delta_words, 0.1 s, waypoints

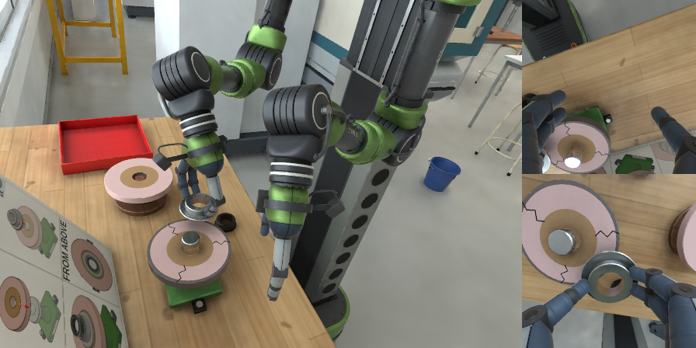R -52 442 482, 0 100 0, -64 0 77, 45, tips 0 -31 145, 12 32 146, -12 31 146. L 83 424 349, 0 100 0, 1 0 -100, 104, tips 0 61 146, 12 -60 147, -12 -60 147. Base. Camera 577, 9 60 80, 99 -15 0

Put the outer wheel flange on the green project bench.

R right 7 down 34 away 85 ccw 1 close 15t500524493i500480495m500480494 L left 1 tipaway 0 open 1t500500500i500500500m500500500 B500500500
